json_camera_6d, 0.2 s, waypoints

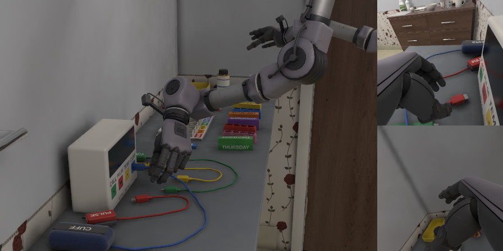R 233 -310 1879, -85 31 42, 22 -51 83, 96, tips 15 -12 123, 26 105 124, 5 106 125, -16 106 122, -40 102 103. L -81 116 1209, -41 91 10, -31 -24 92, 31, tips 15 -24 124, 23 -70 125, 5 -69 125, -11 -40 66, -27 -38 59. Base. Camera 541, -1 -95 -31
{"right": {"position": [0.233, -0.310, 1.879], "rotation": [-0.471, -0.801, -0.370, 0.221, -0.513, 0.829], "gripper": 0.096, "thumb": [0.015, -0.012, 0.123], "index": [0.026, 0.105, 0.124], "middle": [0.005, 0.106, 0.125], "ring": [-0.016, 0.106, 0.122], "little": [-0.040, 0.102, 0.103]}, "left": {"position": [-0.081, 0.116, 1.209], "rotation": [-0.859, -0.346, -0.377, -0.308, -0.239, 0.921], "gripper": 0.031, "thumb": [0.015, -0.024, 0.124], "index": [0.023, -0.070, 0.125], "middle": [0.005, -0.069, 0.125], "ring": [-0.011, -0.040, 0.066], "little": [-0.027, -0.038, 0.059]}, "base": [0.000, 0.000, 0.000]}

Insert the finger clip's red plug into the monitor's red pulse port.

{"right": {"position": [0.233, -0.310, 1.879], "rotation": [-0.471, -0.801, -0.370, 0.221, -0.513, 0.829], "gripper": 0.096, "thumb": [0.015, -0.012, 0.123], "index": [0.026, 0.105, 0.124], "middle": [0.005, 0.106, 0.125], "ring": [-0.016, 0.106, 0.122], "little": [-0.040, 0.102, 0.103]}, "left": {"position": [-0.081, 0.117, 1.209], "rotation": [-0.861, -0.349, -0.370, -0.299, -0.240, 0.923], "gripper": 0.031, "thumb": [0.016, -0.023, 0.124], "index": [0.022, -0.070, 0.125], "middle": [0.005, -0.070, 0.125], "ring": [-0.011, -0.040, 0.067], "little": [-0.026, -0.037, 0.059]}, "base": [0.000, 0.000, 0.000]}
